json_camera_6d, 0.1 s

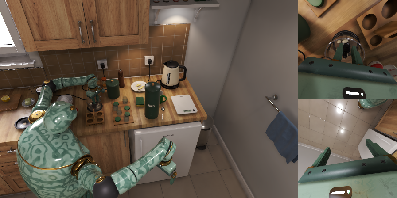R 65 363 1035, -2 75 67, -73 -47 50, 110. L -416 16 1670, -1 74 67, -56 55 -62, 26. Base. Camera 1215, 2 -74 -67
{"right": {"position": [0.065, 0.363, 1.035], "rotation": [-0.681, 0.476, -0.556, -0.732, -0.467, 0.496], "gripper": 0.110}, "left": {"position": [-0.416, 0.016, 1.670], "rotation": [0.830, 0.382, -0.407, -0.558, 0.551, -0.621], "gripper": 0.026}, "base": [0.000, 0.000, 0.000]}

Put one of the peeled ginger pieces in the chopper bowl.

{"right": {"position": [0.065, 0.363, 1.035], "rotation": [-0.681, 0.477, -0.556, -0.732, -0.467, 0.496], "gripper": 0.110}, "left": {"position": [-0.415, 0.017, 1.671], "rotation": [0.830, 0.382, -0.407, -0.558, 0.550, -0.621], "gripper": 0.031}, "base": [0.000, 0.000, 0.000]}
